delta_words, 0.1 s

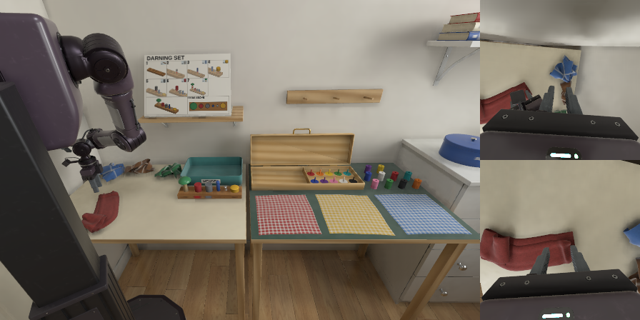R -699 610 868, 2 100 -4, -27 4 96, 41. L -802 423 926, 2 87 50, 2 -50 87, 22. Base. Camera 1482, -1 48 88, 100 2 0

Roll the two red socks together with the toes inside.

R right 11 down 3 away 16 ccw 3 L right 0 B500500500
